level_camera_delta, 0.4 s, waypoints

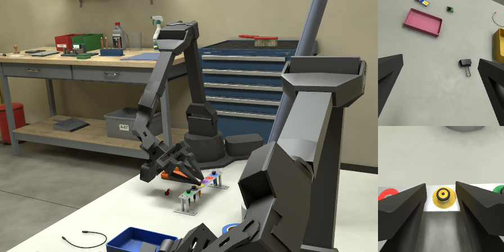R -10 492 1214, 72 61 -35, -47 4 -88, 26. L -88 352 494, -71 57 42, 35 -24 91, 66. Camera 551, -2 27 96, 100 6 0

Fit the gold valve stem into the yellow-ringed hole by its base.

R474456531498500501514 L500500500500500500500
